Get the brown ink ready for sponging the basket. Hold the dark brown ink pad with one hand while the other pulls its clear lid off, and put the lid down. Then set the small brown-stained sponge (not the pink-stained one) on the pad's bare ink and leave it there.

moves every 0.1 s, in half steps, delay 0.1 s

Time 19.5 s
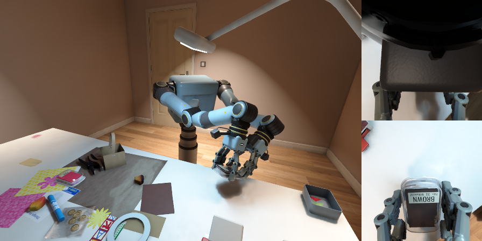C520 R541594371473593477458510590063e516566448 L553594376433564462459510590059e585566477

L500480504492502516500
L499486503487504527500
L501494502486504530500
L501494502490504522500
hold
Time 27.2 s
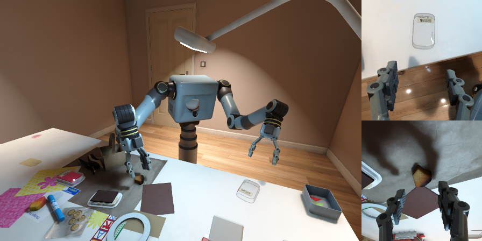C520 R462601381523595480562501578055e427590457 L585593392464582455422500562076e588586485

R500524500
hold
R501500502
hold
hold
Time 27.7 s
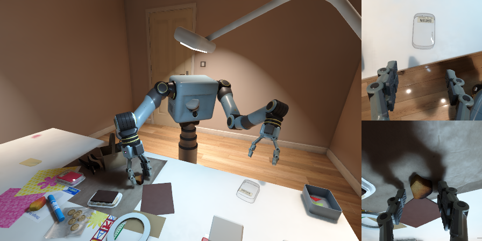C520 R463609382523595481562501578053e427592459 L585593392464582455422500562076e588586485

hold
R500498500500500500471
hold
hold
hold
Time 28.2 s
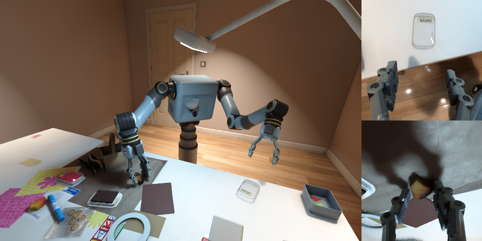C520 R463609382523595481562501578034e427592459 L585593392464582455422500562076e588586485

hold
R498498501500500500497
hold
hold
R501500502
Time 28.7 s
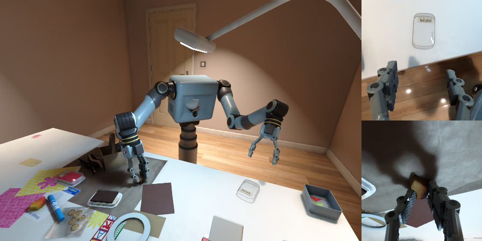C520 R463609382523595481562501578022e427592459 L585593392464582455422500562076e588586485

hold
R500496500
R499478498
R497460497
R494454496
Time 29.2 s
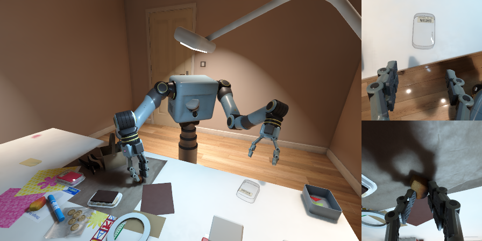C520 R462606381523595481562501578022e427592458 L585593392464582455422500562076e588586485

R491460495
R494478496
R497490499
hold
hold
R504500474498492501500
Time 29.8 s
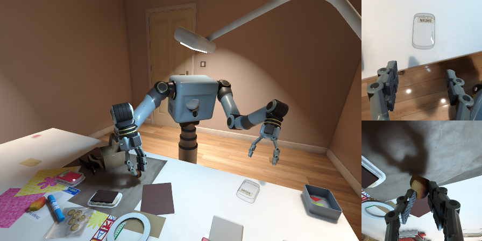C520 R461600380523595481562501578022e428588455 L585593392464582455422500562076e588586485

R505498446497482503500
R490494420500472504500
R465490413503464503500
R432490427504456500500
R409496449502452499500
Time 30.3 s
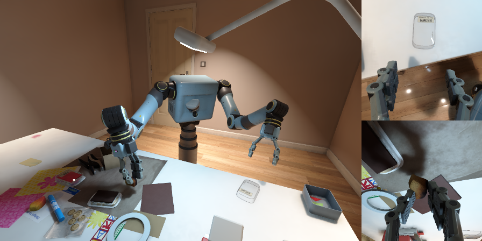C520 R459599366525596486547501588022e440581445 L585593392464582455422500562076e588586485

R403508476499456498500
R414520493497464497500
R445526499496478500500
R476526499
R494516500
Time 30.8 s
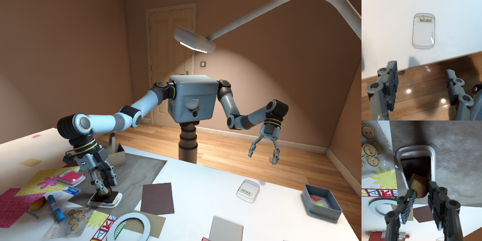C520 R439602360531595496515499599022e440563438 L585593392464582455422500562076e588586485

hold
hold
hold
R500500500
hold
hold
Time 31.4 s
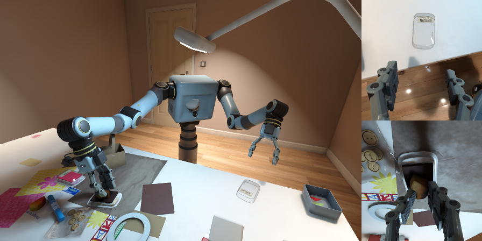C520 R439604360530595495515500599022e439564438 L585593392464582455422500562076e588586485

R500498500500500500540
R500498500500500500540
R500498500500500500540
R501498502500500500540
R501498502500500500532
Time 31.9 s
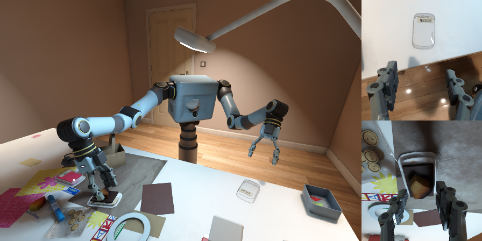C520 R439604359530595496515500599048e439564438 L585593392464582455422500562076e588586485

hold
hold
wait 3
R498488501
R498468501
R501444502
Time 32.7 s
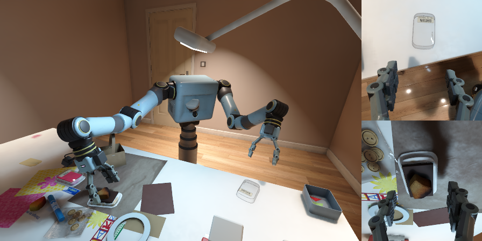C520 R439604360530595496515500599080e439564438 L585593392464582455422500562076e588586485

R501428502
R501430502
R501444502
R501466502
R500484500
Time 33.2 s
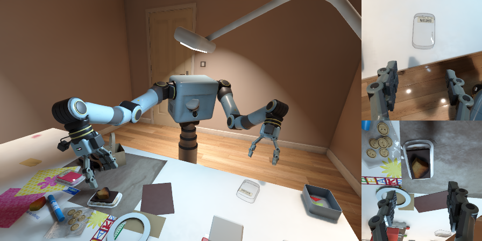C520 R439589360530595495515500599080e440556436 L585593392464582455422500562076e588586485

hold
hold
hold
hold
hold
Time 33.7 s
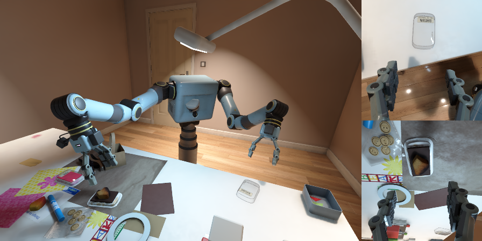C520 R439587359530595496515500599080e441554436 L585593392464582455422500562076e588586485

hold
hold
hold
hold
hold
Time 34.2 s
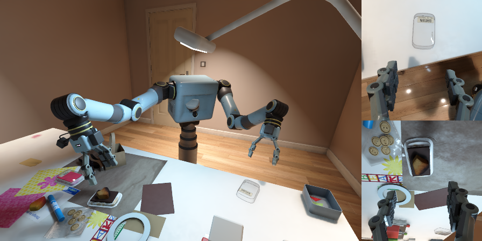C520 R439587359530595496515500599080e441554436 L585593392464582455422500562076e588586485

done
